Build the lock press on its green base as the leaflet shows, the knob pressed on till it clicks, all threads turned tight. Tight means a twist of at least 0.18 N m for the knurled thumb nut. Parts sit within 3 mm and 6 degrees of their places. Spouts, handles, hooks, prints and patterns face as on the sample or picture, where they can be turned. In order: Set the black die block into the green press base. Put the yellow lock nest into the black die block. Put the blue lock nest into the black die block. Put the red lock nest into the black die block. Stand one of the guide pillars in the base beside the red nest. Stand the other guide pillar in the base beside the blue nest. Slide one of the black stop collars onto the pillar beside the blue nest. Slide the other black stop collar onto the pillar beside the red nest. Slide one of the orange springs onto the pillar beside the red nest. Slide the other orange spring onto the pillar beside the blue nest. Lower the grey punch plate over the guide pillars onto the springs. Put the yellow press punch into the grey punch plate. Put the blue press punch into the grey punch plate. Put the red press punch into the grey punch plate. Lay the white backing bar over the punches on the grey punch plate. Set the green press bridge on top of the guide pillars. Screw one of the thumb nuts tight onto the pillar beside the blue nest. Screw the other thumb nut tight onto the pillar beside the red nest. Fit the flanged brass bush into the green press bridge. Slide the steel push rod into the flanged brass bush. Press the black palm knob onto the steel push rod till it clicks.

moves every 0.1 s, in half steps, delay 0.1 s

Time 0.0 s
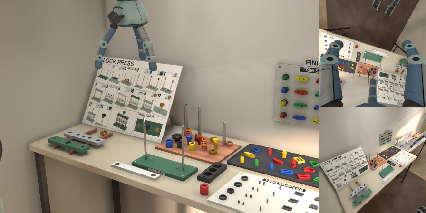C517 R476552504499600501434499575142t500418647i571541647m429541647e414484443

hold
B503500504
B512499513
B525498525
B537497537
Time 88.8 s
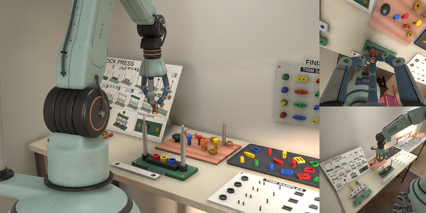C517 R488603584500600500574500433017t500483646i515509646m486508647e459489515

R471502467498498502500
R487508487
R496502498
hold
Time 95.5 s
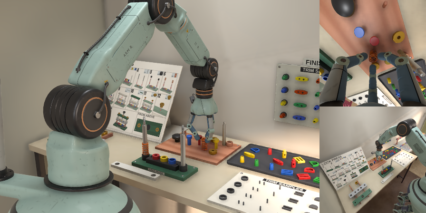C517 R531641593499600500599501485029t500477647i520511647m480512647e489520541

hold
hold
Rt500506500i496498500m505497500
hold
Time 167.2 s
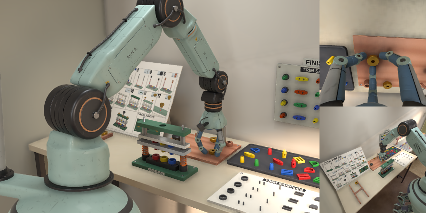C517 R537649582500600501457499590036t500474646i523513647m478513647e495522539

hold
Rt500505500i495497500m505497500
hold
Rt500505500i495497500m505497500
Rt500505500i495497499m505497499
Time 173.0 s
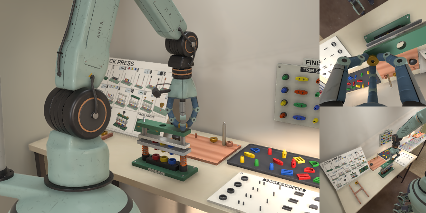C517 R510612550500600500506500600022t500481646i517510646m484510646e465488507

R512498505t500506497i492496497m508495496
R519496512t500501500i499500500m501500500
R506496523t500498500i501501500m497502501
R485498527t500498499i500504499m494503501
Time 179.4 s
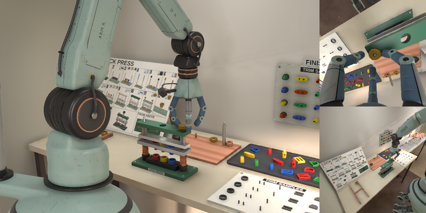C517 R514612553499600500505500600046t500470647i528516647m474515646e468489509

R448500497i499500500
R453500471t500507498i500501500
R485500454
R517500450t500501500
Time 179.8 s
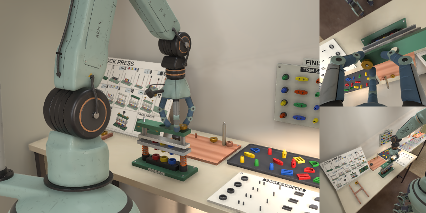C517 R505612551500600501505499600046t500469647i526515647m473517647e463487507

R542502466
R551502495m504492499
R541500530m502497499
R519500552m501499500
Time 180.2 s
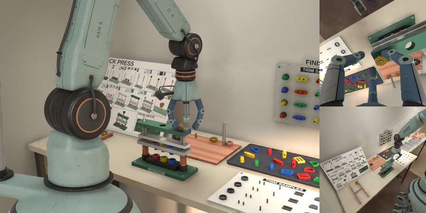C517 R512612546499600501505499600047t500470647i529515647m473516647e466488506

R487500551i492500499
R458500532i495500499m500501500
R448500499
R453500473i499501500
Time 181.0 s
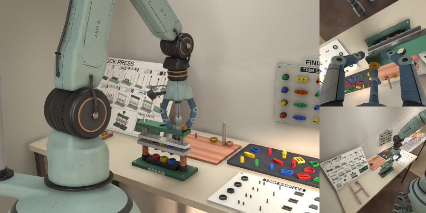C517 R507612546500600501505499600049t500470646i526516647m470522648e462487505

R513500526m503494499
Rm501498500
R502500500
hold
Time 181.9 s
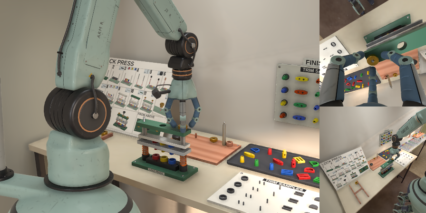C517 R510612550500600501505499600045t500469647i526516647m474515647e466488508

R483500526
R457500510
R452500483
R469500465t500506499
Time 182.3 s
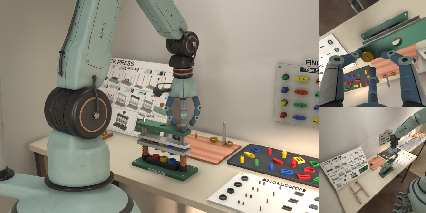C517 R509612554500600500505500600048t500465648i526516647m474515647e466489509

R501500452t500502500
R530502463m500498499
R546502481m501493499
R545500509m502493499
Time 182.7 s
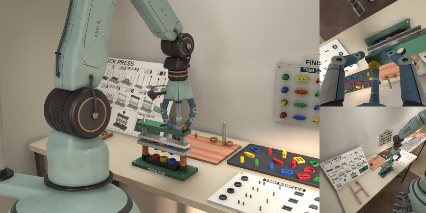C517 R508612547500600501505499600048t500470647i526516647m473522647e463487505

R528500539m500497500
R503500551i495501499m499498500
R475502544i493501499
R456500514i497500499
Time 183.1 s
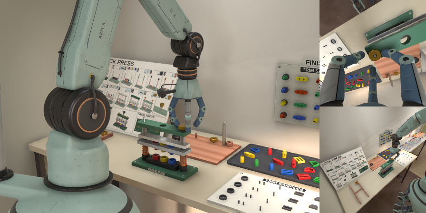C517 R513613552499600500505500600046t500470647i529515647m474515647e468489509

R450500483i499501500
R468500464t500506498i500501500
R501500454t500502499
R521500468
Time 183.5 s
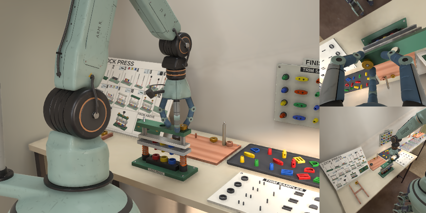C517 R505612551500600501505499600046t500470647i526515646m473517647e463487507

R524500502t500499500m500491499
R518500522m502493499
Rm501497500
R502500504m500499500
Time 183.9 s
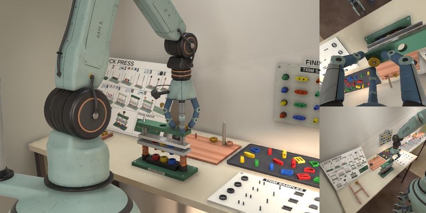C517 R509612549499600501505499600045t500470646i526515646m474516646e465488507

hold
Rm500501500
hold
Rt500505500i495497500m505497500
R500502500t500511500i490494500m510494500
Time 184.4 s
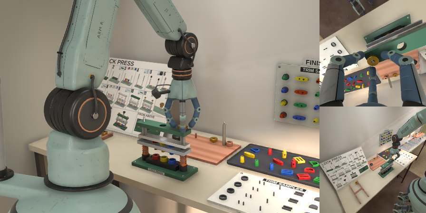C517 R510612550500600500505500600045t500469646i526515647m474515646e465488507

Rt500506500i495497500m505497500
Rt500509497i489493495m511494495
Rt500519490i476486485m525486485
Rt500529483i465480473m535480472
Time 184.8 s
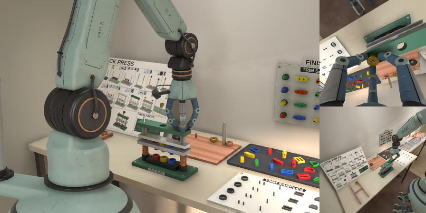C517 R510613550500600500505500600029t500478646i520511646m480511647e465488507

Rt500522488i471484480m530483479
Rt500520490i474486483m527484482
Rt500520489i473485482m528484481
R500500500t500521489
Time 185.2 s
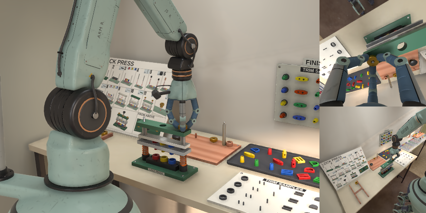C517 R510613550500600500505500600022t500481644i516509644m483510645e465488508

Rt500522488i472484480m529483479
Ri471484480m530483479
R500500500500504500500t500523487i470483479m531482478
R500500500500516500500i470483478m531482477
R500500500500530500500t500524486i469483477m532482476
R500500500500540500500
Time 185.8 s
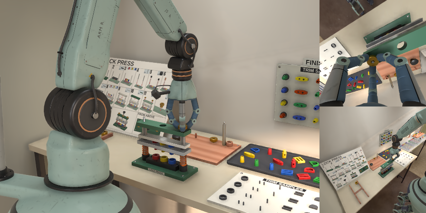C517 R510613550500600500510500599022t500482644i516509645m483510645e465488508

R500500500500544500500t500525486i468482476m533481475
R500500500500546500500t500525485i467482475m533481474
R500500500500546500500t500526484i467482474m534480473
R500500500500542500500i466482473
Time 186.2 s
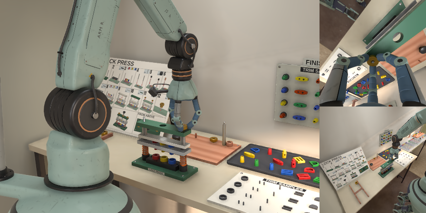C517 R510613550500600500541500591021t500482644i516509645m484510645e465488508

R500500500500538500500t500527484i465481473m535479472
R500500500500536500500t500527483i465481472m535479471
R500500500500534500500
R500500500500522500500
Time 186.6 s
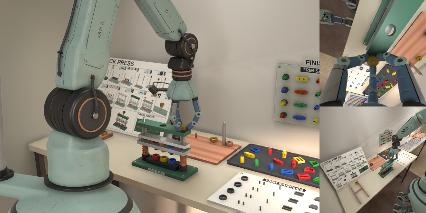C517 R510613550500600500566500575021t500482644i517509644m484510645e465488508

hold
hold
R500500500500522500500i464483471
R500500500500544500500
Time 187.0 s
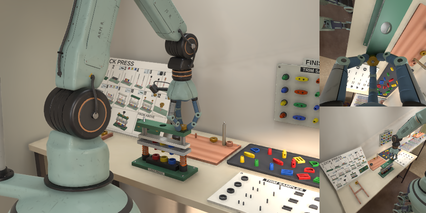C517 R510613550500600500573500568021t500482644i517508644m484510645e465488508

R500500500500550500500
R500500500500550500500
R500500500500552500500
R500498500500552500500
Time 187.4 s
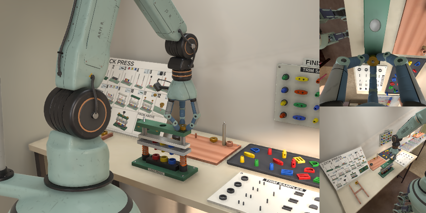C517 R510613550500600500592500540021t500482644i517508644m484511645e465488508

R500498500500550500500i463483471m533477471
R500500500500548500500
R500500500500530500500i461487471m531474471
Ri460489472m530472472
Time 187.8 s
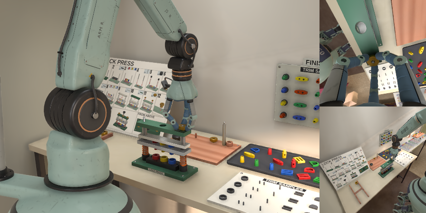C517 R510613550499600500600501503021t500482644i519504644m487514644e465488508

R500498500i459491472m528470472
hold
hold
Ri459491471m528469471
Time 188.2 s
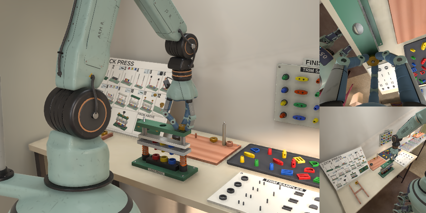C517 R510613550499600500600501499021t500482644i518505644m487514645e465488508

R500498498
R500498498500502500500i459492471m528468471
hold
hold
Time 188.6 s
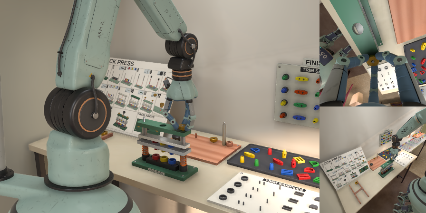C517 R510613550499600500600501499021t500482644i518506644m486513645e465488508

R500498498500516500500
R500498496500532500500t501527483i459492471m529469469
R500498496500538500500
R500498498500540500500
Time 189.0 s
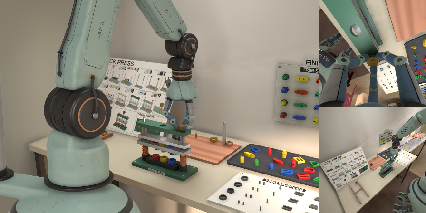C517 R510613550500600500599500488021t500482644i518506644m484510645e465488508

R500498496500540500500
R500498496500536500500
R500498496500524500500t501527484i458493471m532472469
hold
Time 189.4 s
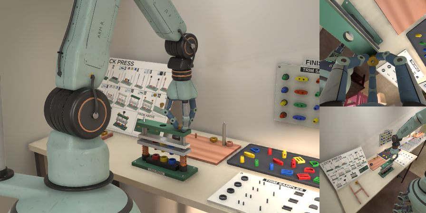C517 R510613550500600500593500462021t500482644i518506644m483509645e465488508

hold
R500498496500518500500t501527484i457494470
R500498496500534500500
R500498498500540500500
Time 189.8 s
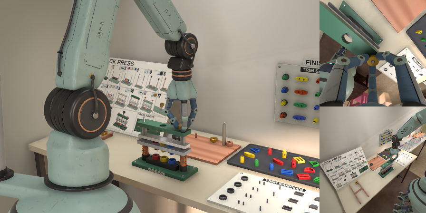C517 R510613550500600500589500455021t500482644i517508645m484509645e465488508

R500498498500540500500t501528483i461487471m530473470
R500498498500540500500
R500498498500538500500
R500498498500526500500
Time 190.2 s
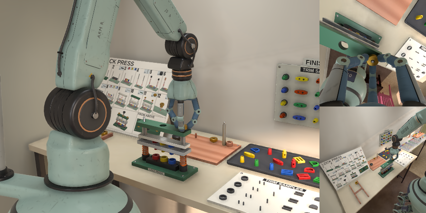C517 R510613550500600500576500435021t500481645i515512645m484509645e465488508

Rt501528483i461487470
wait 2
Rt501515493i478491488m518486488
Rt500501500i499500500m501500500
Rt500498500i501502500m498500500
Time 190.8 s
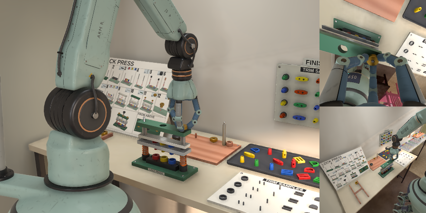C517 R510613550500600500567500426021t500481645i516510645m485510645e465488508

R500498500t500496500i502503500m496501500
Ri502503499m496500499
Rm497501500
Rt500499500i502502500m496502500
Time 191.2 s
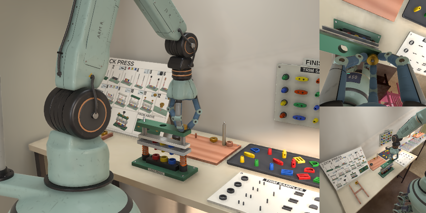C517 R510613550500600500566500425029t500477645i520512645m483512645e465488507

Rt500498500i503501501m496502501
R500492500t500497501i503501501m496501501
R500476500t500497501m497501501
R500474500i502501501
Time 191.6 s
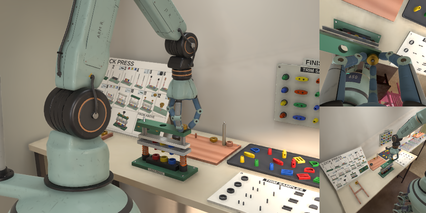C517 R510612550500600500566500425035t500474646i522513646m478514646e465488507

hold
R500498500t500499500m499500500
hold
hold
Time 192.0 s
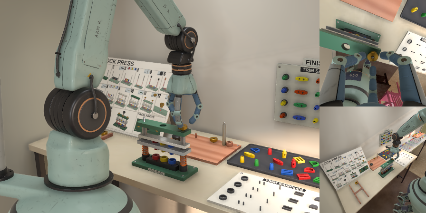C517 R510609550500600500566500425039t500473646i524514647m477514646e463487505

hold
hold
R500502500
hold
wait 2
